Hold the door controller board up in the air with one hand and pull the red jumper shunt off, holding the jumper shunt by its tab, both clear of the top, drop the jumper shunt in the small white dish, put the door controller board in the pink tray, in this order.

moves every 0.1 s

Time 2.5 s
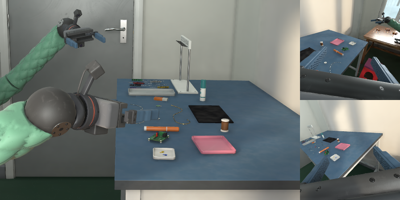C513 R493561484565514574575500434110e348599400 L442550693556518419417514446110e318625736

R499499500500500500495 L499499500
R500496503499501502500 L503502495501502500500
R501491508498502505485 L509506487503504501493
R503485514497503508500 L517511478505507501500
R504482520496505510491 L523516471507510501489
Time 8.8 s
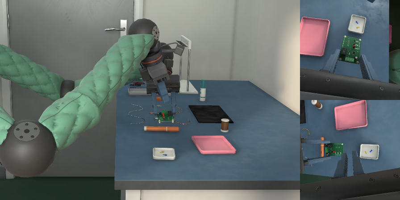C513 R513580585532591525526516405013e436579472 L513597610508580440400507496049e414603708

R502506528 L501482493504484496500
R501506522 L500485494503487497500
R500507519 L500489495502491497500
R500507517 L500493497501495498500
R500506514
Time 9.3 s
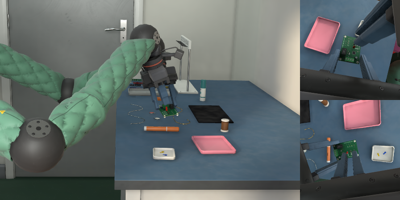C513 R514585599532591525526516405013e438581482 L514591607524582447404513476049e414601709

R499504509
hold
R499498499
hold
hold
L499499500
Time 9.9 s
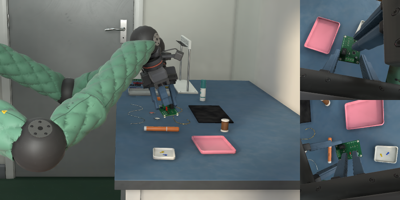C513 R514586600533591525526516405013e439581484 L514591607524582447404513476049e414602709

R499500500
R499504501
R500507501499500499500
R500507501
R499505500
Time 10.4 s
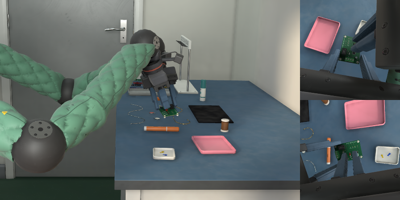C513 R514589601533591524526515405013e438582485 L514591607524582447404513476049e414602709

R499503500
R499501500
hold
R499499499500500500487
hold
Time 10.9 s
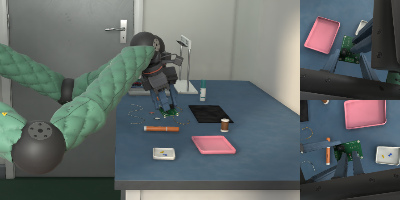C513 R514590601533591524526515405006e438583485 L514591607524581447404513476049e414602709

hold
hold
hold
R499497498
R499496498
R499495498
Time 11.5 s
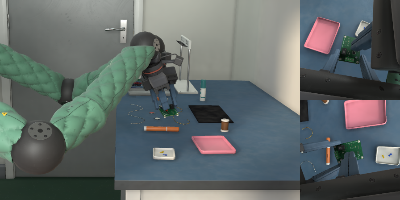C513 R514590601533591524526515405000e438583485 L514591607524581447404513476049e414602709

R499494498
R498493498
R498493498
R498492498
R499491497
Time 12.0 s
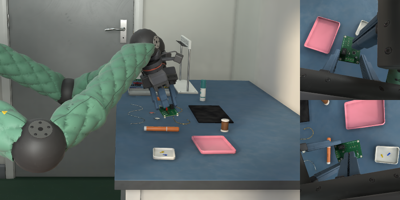C513 R514588601533591524526515405002e439582484 L514591607524582447404513476049e414602709

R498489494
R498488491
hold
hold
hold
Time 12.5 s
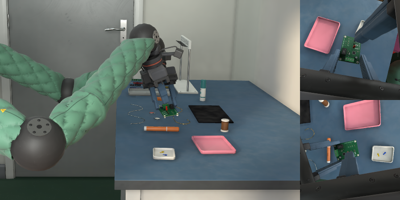C513 R514584598533591524526515405000e439580483 L514591607524582447404513476049e414602709

R499500501500500500513
R499501503
R499503504501499500500
R499504504
R499504503
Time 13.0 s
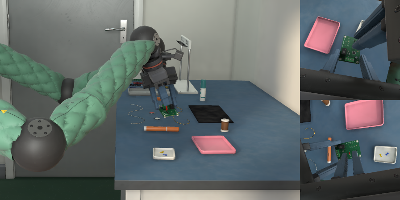C513 R514586600533591525527516405013e439581484 L514591607524581447404513476049e414602709

R499504502
R500504501
R500504500
R499503500
R499503500
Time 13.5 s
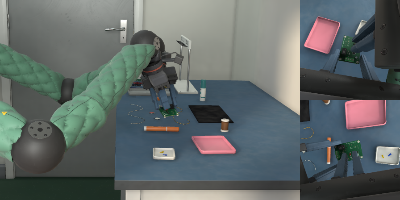C513 R514589601533591525527516405013e438582484 L514591607524581447404513476049e414602709

hold
R499500499
R499499499500500500487
hold
hold
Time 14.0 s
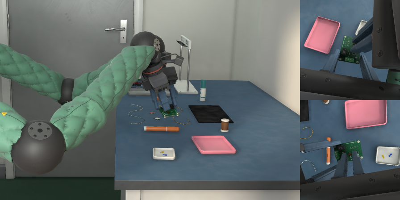C513 R514590601533591525527516405005e438583484 L514591607524582447404513476049e414602709

hold
R499499499
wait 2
R499498499
hold
R499497499
R499496498
R499495498
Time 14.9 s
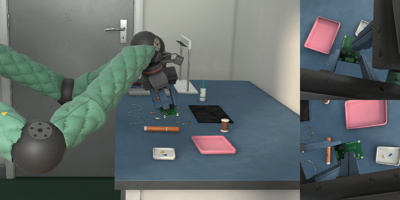C513 R514589601533591525527516405000e438583484 L514591607524581447404513476049e414602709

R498494498
R498494498
R498493498
R498492498
R498491498
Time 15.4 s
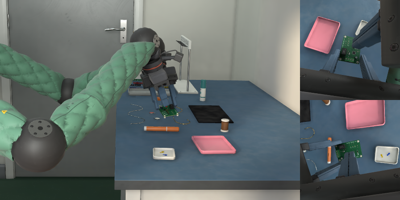C513 R514587601533591525527516405000e439581484 L514591607524582447404513476049e414602709

R498489494
R498487488
R498486481
R498486477
R498488480
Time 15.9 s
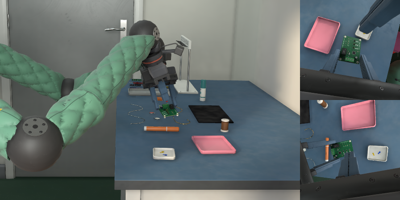C513 R513580592533591525527516405000e438579478 L514591607524582447404513476049e414602709

R498491484
R498495492
hold
hold
R497505491498499499500 L508500497499499500500
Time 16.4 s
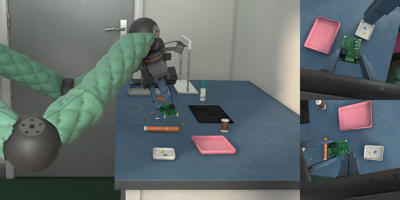C513 R513579589533591524527516405000e438578475 L515591607524581447404513476049e414602709

R495512482497498498500 L518503495497498501500
R493519473496496498500 L526505492496497502500
R491524469495495498500 L532506491495497502500
R491528469495495497500 L536508491495496502500
R492530473495495497500 L538509491494495501500
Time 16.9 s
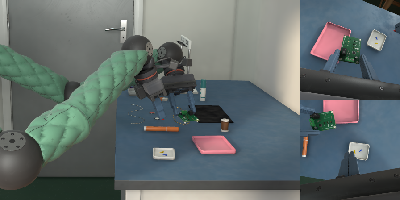C513 R510593575536591519535506407000e431582462 L532596604524578442405506470049e420603700

R493529478496496498500 L538511491494496501500
R494529483497497499500 L535514492495496501500
R496529487498498499500 L531516493496496501500
R497528490498499499500 L527516494496497501500
R497524492 L520513495497498501500e509499482
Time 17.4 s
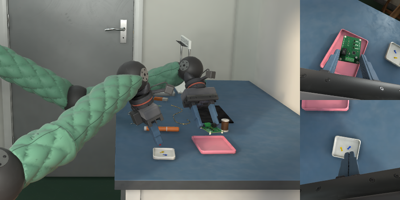C513 R508609567537591516539500408000e424588454 L549605601525572436407500464049e426604687

R497517494 L512511497498498500500
R498507497 L505505498
R498502499
hold
hold
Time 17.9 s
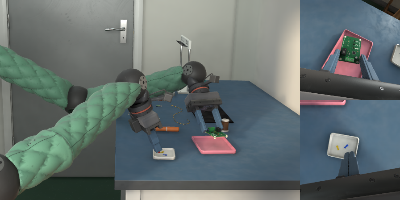C513 R508613566537591516539500408000e422590453 L552607600526572435407500463049e427605686

R499502500
R499506501500499500510
R499505501
hold
hold
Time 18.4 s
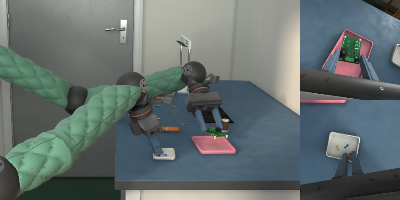C513 R508615566537591517540500408010e422591453 L552607600526572435407500463049e427605686

R499496499 L499498499
R499488499
R498478498500500499513
R494469493
R489464485500500500526
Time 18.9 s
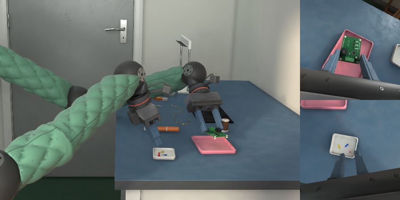C513 R507607565538591516540500408023e423588452 L552607600526572435407500463049e427605686

R484465477
R481468472501500500527e489493479
R480471471
R481474473501500500510
R486480480
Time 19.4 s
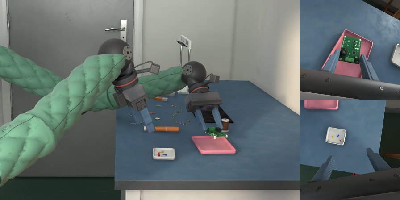C513 R498590550538591518540501408080e417582439 L552607600526572435407500463049e427605686

R490486486
R495492493
L500498501
R499499501
hold
L498498500
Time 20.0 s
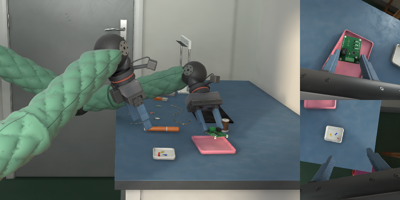C513 R496587547538591518540501408080e416580436 L552607600526572435407500463049e427604685

hold
hold
R498498501
hold
hold
hold
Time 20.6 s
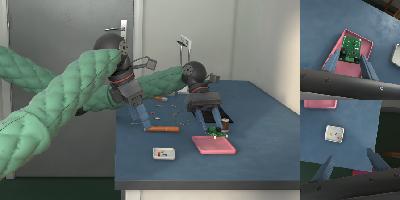C513 R496587548538591518540501408080e416580436 L552607600526572435407500463049e427605686

L499507500
L500516500
L500519500
L499515500
L498509500
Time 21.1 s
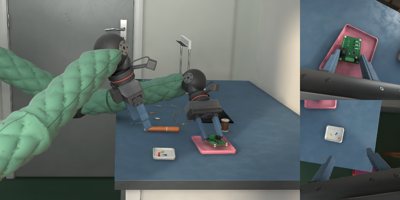C513 R496587548538591518540501408080e416580436 L552614600526572435407500463049e425608685

R499498500 L498503500501500500513
L499499500
hold
hold
L499497500
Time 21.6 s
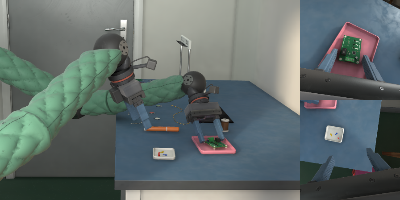C513 R496587548538591518540501408080e416580436 L552616600526572436407500463062e425608685

L498488502
L497479504
L497473508501500501500
L496471512504500502510
L494469519509500503500
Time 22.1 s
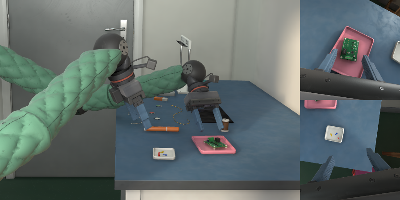C513 R496587548538591518540501408080e416580436 L551606604525574438407500462068e427603687

L493467526512500504511e514468510
L492469529513500505500
L493472526512500505503
R499499500 L494478520510500504500
L496484513507500502500
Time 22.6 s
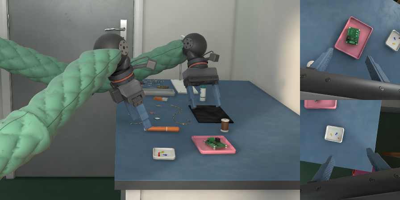C513 R496587548538591517540501408080e416580436 L547591617518587455407500462082e432589694

L498492506504500501500
hold
hold
hold
L498498500
hold
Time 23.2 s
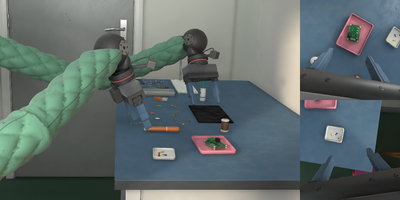C513 R496587548538591518540501408080e416580436 L547590618517589458407500462082e432587695

hold
hold
hold
hold
hold
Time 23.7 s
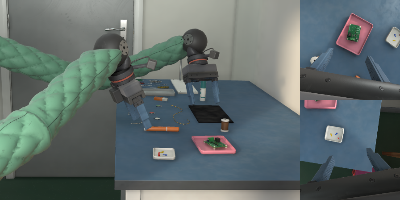C513 R496587548538591517540501408080e416580436 L547590619517589458407500462082e432587695

hold
hold
